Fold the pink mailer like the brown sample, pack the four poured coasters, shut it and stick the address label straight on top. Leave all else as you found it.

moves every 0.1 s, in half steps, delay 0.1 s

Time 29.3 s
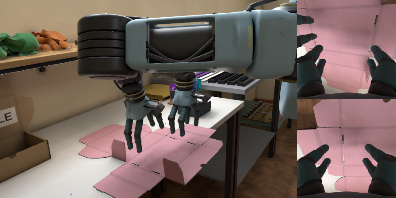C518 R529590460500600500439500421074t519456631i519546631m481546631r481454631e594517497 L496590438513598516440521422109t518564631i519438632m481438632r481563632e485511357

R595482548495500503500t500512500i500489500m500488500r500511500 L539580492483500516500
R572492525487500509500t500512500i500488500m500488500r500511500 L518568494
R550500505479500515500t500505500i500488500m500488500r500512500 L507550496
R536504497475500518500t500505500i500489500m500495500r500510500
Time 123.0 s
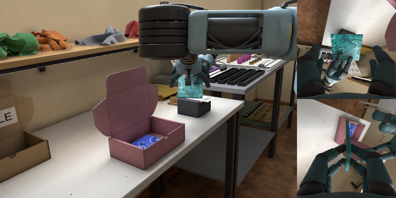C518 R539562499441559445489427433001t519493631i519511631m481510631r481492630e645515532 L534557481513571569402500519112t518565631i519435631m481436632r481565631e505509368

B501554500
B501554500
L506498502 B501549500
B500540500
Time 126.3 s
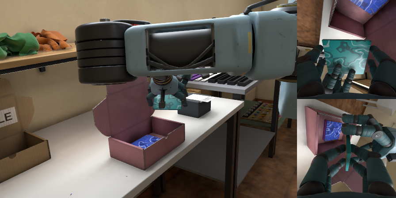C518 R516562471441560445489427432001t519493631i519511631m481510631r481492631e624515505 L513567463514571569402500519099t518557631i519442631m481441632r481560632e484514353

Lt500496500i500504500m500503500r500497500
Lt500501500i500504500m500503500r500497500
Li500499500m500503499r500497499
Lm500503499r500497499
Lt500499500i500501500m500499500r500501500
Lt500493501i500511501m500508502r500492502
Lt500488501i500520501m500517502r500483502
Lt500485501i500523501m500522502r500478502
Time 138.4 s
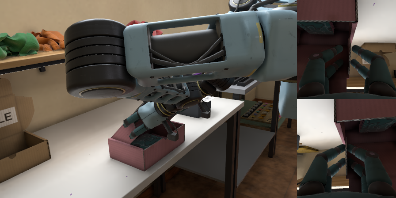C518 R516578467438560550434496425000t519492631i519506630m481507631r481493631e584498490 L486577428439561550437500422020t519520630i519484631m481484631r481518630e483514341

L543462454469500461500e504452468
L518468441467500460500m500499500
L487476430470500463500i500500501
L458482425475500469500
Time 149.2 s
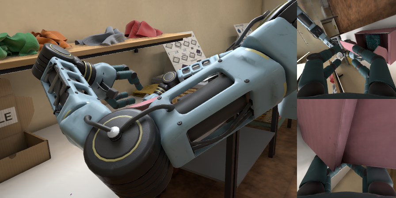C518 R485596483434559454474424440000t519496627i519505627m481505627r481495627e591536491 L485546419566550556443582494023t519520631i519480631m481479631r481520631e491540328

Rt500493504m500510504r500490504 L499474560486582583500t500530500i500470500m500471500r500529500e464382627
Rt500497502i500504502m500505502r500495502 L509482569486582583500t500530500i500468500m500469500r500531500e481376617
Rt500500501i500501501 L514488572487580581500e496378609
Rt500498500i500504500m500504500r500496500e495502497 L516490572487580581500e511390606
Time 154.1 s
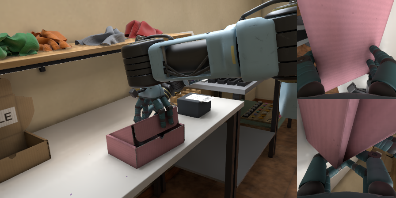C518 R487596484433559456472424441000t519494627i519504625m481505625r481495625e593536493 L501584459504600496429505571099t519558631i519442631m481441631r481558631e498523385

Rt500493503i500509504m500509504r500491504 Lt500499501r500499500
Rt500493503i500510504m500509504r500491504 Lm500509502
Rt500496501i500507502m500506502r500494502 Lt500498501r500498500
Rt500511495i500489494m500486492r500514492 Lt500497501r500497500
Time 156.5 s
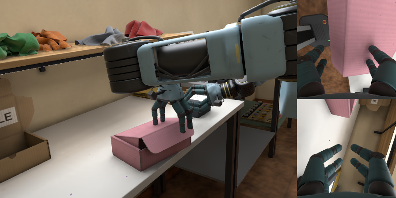C518 R538582498407529524468406489017t519483631i519517631m481517631r481483631e651525499 L515583445503600497430505571096t519556631i519444631m481444631r481557631e491523373

R646532534482582530500 L502534494t500500501
R633532562485566525500
R615528582491546518500 L499516498
R591524588
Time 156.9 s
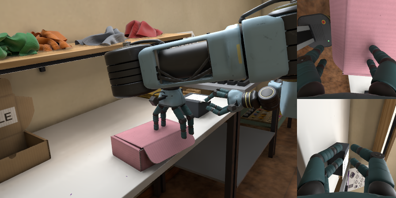C518 R561586504420519557483402509016t519484631i519516631m481517631r481483631e657526495 L516587444502600498430503571098t519557631i519443631m481443631r481558631e491525373

R563516577 L498514499
R537510549500506500500 Lr500499500
Lt499500500
L499514498
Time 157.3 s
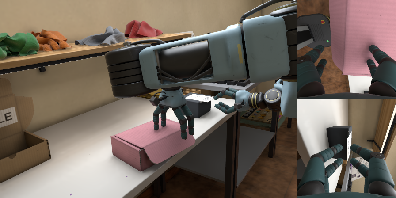C518 R571589516424517563487401511016t519484631i519516631m481517631r481483631e662522494 L516587444501600498429502571097t519557631i519443631m481443631r481558631e491525373

L499508498
L498496499
L488472497r500499500
L469440494
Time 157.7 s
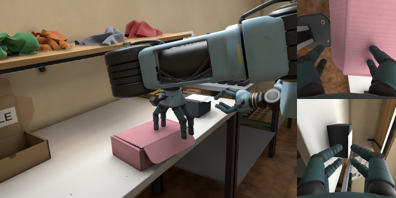C518 R572589516425518564487402511016t519484631i519516631m481517631r481483631e662522494 L515587444502600498429503571097t518557631i519443631m481443631r481558631e491525373

L454416488
L450414485
L460430487
L475456491
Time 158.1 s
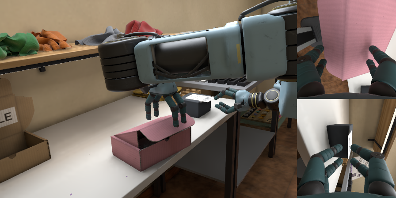C518 R572589516425518564487402511016t519484631i519516631m481517631r481483631e662522494 L509575443504600497430505571098t518557631i519443631m481443631r481557631e489520371

hold
hold
hold
hold
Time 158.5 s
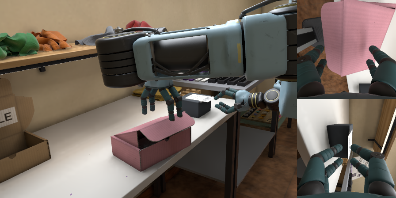C518 R572589516425518564486402511016t519484631i519516631m481517631r481483631e662522494 L507571443504600496430505571098t518557631i519443631m481443631r481557631e489518370

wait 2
R489490454499480498500t500495500i500505500m500505500r500495500 L493492504497502497500
R478484411500458494500t500493500i500507500m500507500r500494500 L487484511491504494500e510488525
R471478376500442492500m500506500 L481478516488506491500e514486533
R468476363500436492500 L481476516487506488500e517484538
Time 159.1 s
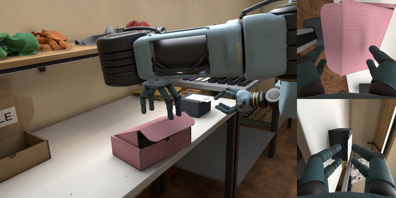C518 R570588511420519557484402511023t519480631i519520631m481520631r481480631e663521493 L506570444505600495430507571098t518557631i519443631m481443631r481557631e489518371

R466474356500432492500r500498500 L481476518487504486500
R466474356499432489500 L481474518487504486500
R466474356499430489500 L481476518487504488500
R464474356499430489500 L483476516489506489500
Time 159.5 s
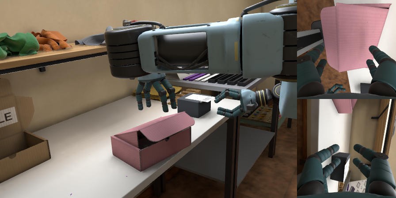C518 R564585489406523527477403504030t519477631i519523631m481523631r481477631e666517491 L503566447512598487433518572098t518557631i519443631m481443631r481557631e492515377

R461474357501430490500 L489482511492504492500
R454476362501430490500
R435482371501430490500
R413488384498432491500
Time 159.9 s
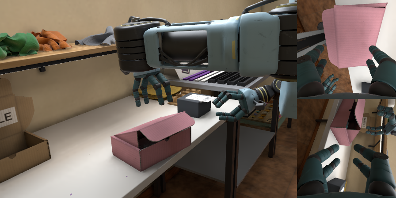C518 R558581466405529491472404495030t519477631i519523631m481523631r481477631e666517492 L501563449517597481436526573098t518557631i519443631m481443631r481557631e495514383

R395494398500440492500
R386496408500450492500 L499500498
R394496422502466494500e409606507
R413496438
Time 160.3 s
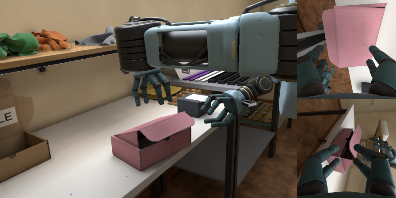C518 R544580449414532460471405486030t519477631i519523631m481523631r481477631e654527497 L500563449517597481436526573098t518557631i519443631m481443631r481557631e496514383

R437488458501494498500
R460472481
R476458498
R484446506
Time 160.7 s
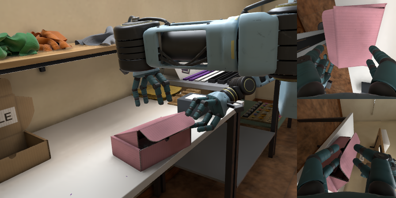C518 R532579441419534453470406483030t519477631i519523631m481523631r481477631e645541495 L500563449517597481436526573098t518557631i519443631m481443631r481557631e495514383

R487446509
R487450509
R491460510
R498474508
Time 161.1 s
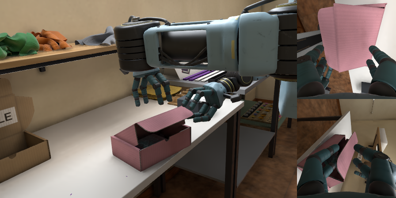C518 R529571443418534453470406483030t519477631i519523631m481523631r481476631e645540496 L500563449517597481436526573098t518557631i519443631m481443631r481557631e495514383

R520488511
R549502525
R574512549502500501500t500505500i500496500m500496500e574436495
R568520588509498498500
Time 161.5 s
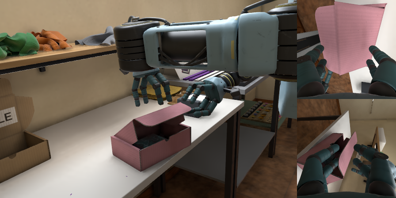C518 R532568445419534453470406483030t519477631i519523631m481523631r481476631e647536497 L500563449517597481436526573098t518557631i519443631m481443631r481557631e495514383

R546526624518494496500t500505500i500496500m500496500r500499500
R510526643521492497500t500505500i500496500m500496500
R475526651524490496500t500505500i500496500m500496500
R442528648526490496500t500505500i500496500m500496500
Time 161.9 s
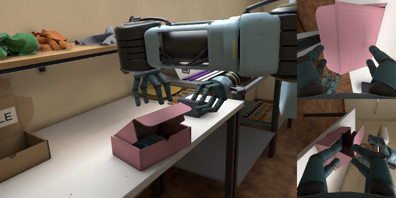C518 R540572462420539454469408476020t519483631i519519631m481519631r481476631e657529495 L501563449517597481436526573098t518557631i519443631m481443631r481557631e495514383

R418532640526490495500t500505500i500496500m500496500
R397536622528490495500t500505500i500496500m500496500e382566514
R381540599529490493500t500505500i500496500m500496500
R363546565529492493500t500505500i500496500m500496500
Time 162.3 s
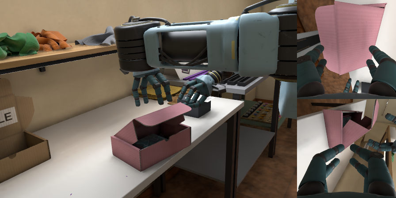C518 R529577485424546455469413462009t519489631i519515631m481514631r481475631e645538497 L500563449517597481436526573098t518557631i519443631m481443631r481557631e495514383

R351552533529492491500t500505500i500496500m500496500
R351560494525494492500t500504500i500496500m500496500
R363566464522494494500i500496500m500501500
R392564440t500507497i500491496m500491496r500511497
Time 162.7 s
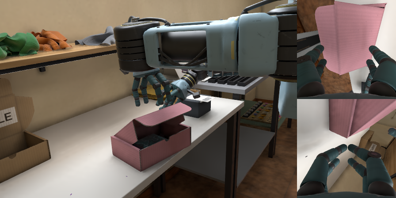C518 R507586493428555457469420449000t519495631i519510631m481510631r481475631e620545496 L500563449517597481436526573098t518557631i519443631m481443631r481557631e495514383

R421556430t500501500i500496500m500496500r500504500e418516466
R455538445i500496500m500497501r500504500
R478520465m500499502r500502501
Ri500495500r500503501
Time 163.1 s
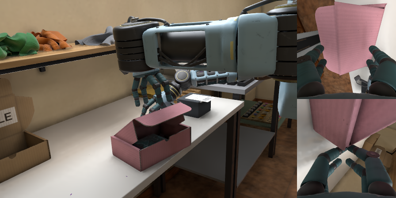C518 R493595484430558459469423444000t519495632i519509631m481505630r481481630e606549491 L500563449517597481436526573098t518557631i519443631m481443631r481557631e495514383

Rm500498500r500504500
Ri500496499m500499500r500504500
Rr500505500
L505502497
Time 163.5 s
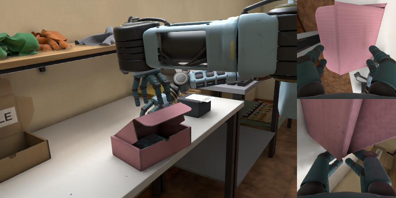C518 R491596483430559460469424443000t519494632i519507632m481504631r481484631e605549491 L500563449517597481436526573098t518557631i519443631m481443631r481557631e495514383

R504500493r500504500 L516512500
R507500487r500504500 L531524506
R510500486r500504500 L543534509
R512500487r500504500 L547538510
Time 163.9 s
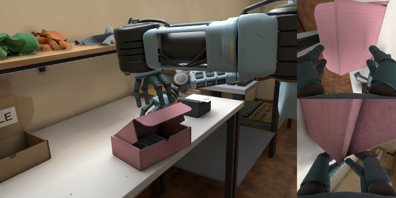C518 R492596482430559460469424443000t519494632i519507632m481504631r481489631e605549491 L502565450517597481436526573098t518557631i519443631m481443631r481557631e496515383

R509498490r500505500 L538540506
Rr500505500 L522538502500500500500
Rt500503498i500496498m500498499r500502499 L509534498
Rt500504498i500493497m500495498r500503498 L502530499
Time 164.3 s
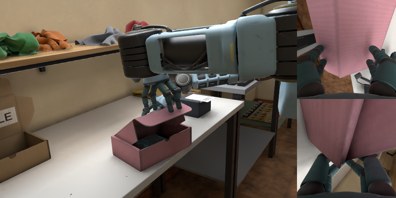C518 R493596481430559460468424443000t519494632i519507632m481505632r481492632e607549491 L508571451517597481436526573098t518557631i519443631m481443631r481557631e497518385

L498526501501500502500
Rt500505498i500492497m500494498r500505498 L495524503505500503500
Rm500494498 L494522507507500506500
Ri500493497 L492518508509500506500
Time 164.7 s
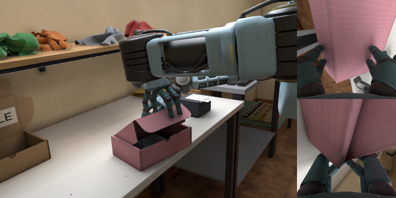C518 R493596481430559460469424443000t519494632i519506632m481504631r481492631e607549491 L508576452516597481436525573098t518557631i519442631m481442631r481557631e498520385

Rt500504498 L490516508507500506500
Ri500494497m500495498r500505498 L489514510507500506500m500502501
L489512510507500506500i500503501m500503501
Rt500504498m500495497 L489510510508500508500
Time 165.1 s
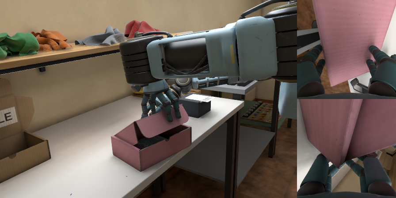C518 R493596481430559460469424443000t519494632i519506632m481504631r481491631e606549491 L506579453514598484435521574100t518557631i519441630m481440630r481557631e498521385

L492510508512500509500i500505501m500505502e494494492
Rt500503498 L495510505513500512500
Ri500495497 L498516499515500514500i500506501m500506502
Rm500496498r500504498 L503522495517500515500i500507502m500507502
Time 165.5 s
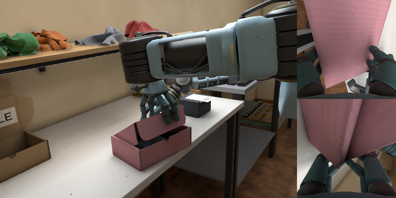C518 R493596481430559460468424443000t519494631i519506632m481504631r481491631e606549491 L505580455509599489435514574101t518557631i519440630m481439631r481557631e497521384

L506526491517500515500m500508502
L506528491515500512500i500508502m500509502
Ri500496498 L504526493512500509500m500510502
Rt500503498 L503522495509500506500i500509502
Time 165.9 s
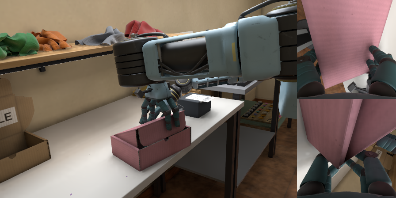C518 R493596481430559460468424443000t519493631i519506631m481504631r481491631e606549491 L506584454502600497434503575100t518557631i519440630m481440631r481557631e494522380

Lt501500500m500510502
Ri500497498 Li500509502m500510502
Rt500503499
Lm500510502
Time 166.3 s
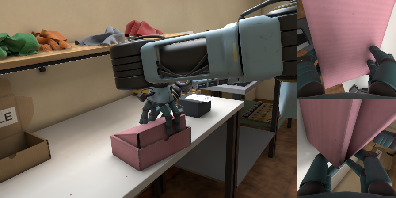C518 R493596481430559460468424443000t519493631i519505631m481504631r481491631e606549491 L506586454498600502435498576100t519558631i519442631m481441631r481558631e493522378

Rt500502499 Li500509502m500510502r500498501
Rm500496498 Lt500498500m500511502
L498504499500498500500
L501502496501498502500i500509502
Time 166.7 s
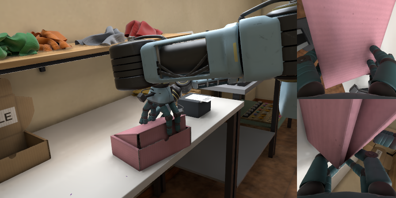C518 R493596481430559460468424443000t519493631i519505630m481504631r481491631e606549491 L506586453498600502435497576100t519558631i519442631m481442631r481558631e493522378

Ri500498499 L506498491507498506500r500497501
Rr500503498 L510494484510500509500
L516490479512500509500t500498501
R503498495t500502499 L521486477510500509500
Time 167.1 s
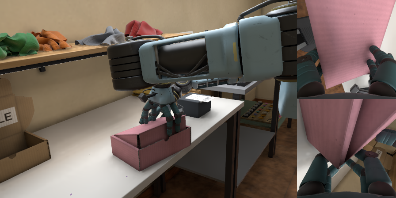C518 R493596481430559460468424443000t519493631i519506630m481504631r481491631e606549491 L507586453495600505435493575095t519557631i519446632m481445632r481558631e492522376

R504496499m500497498 L524482471t500500501i500503501m500505501r500500499
R509486519 L530474466501500498500t500501500i500499500m500502500r500501500
R521474545500506500500 L534468459492502492500i500494499m500495500
R550460563496524509500t500498499i500502499m500501499r500500499 L539462454487502488500m500493499r500501500
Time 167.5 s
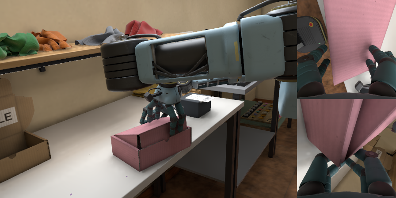C518 R493596481430559460469424443000t519493630i519506630m481504630r481491630e607549491 L510583449492599509435488575090t519556632i519450633m481451633r481556631e490521372

R579450568492546516500t500492500i500509500m500508500r500495500 L539464452483502485500i500495499m500493499
R604446552488560524500t500488501i500513501m500513501r500492501 L534478459483500487500i500497499
R616448531487566526500r500492501 L524498471487500488500m500497499
R618450506485562527500t500495501m500507501r500495501 L515514481490500491500
